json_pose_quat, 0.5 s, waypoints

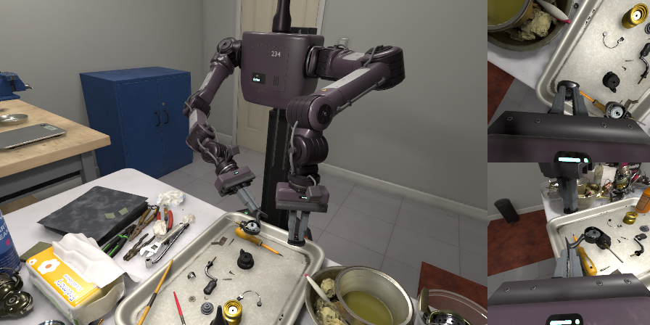R 546 227 80, 21 85 -47, 97 -24 0, 3. L 597 378 96, 11 6 -99, 51 -86 0, 12. Camera 1109 555 526, -75 -50 -43, -57 82 5
{"right": {"position": [0.546, 0.227, 0.080], "rotation": [0.315, -0.676, -0.529, -0.404], "gripper": 0.003}, "left": {"position": [0.597, 0.378, 0.096], "rotation": [0.016, -0.963, -0.262, -0.060], "gripper": 0.012}}

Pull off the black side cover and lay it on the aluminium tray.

{"right": {"position": [0.546, 0.227, 0.081], "rotation": [0.315, -0.677, -0.530, -0.402], "gripper": 0.000}, "left": {"position": [0.596, 0.380, 0.028], "rotation": [0.017, -0.963, -0.262, -0.061], "gripper": 0.000}}
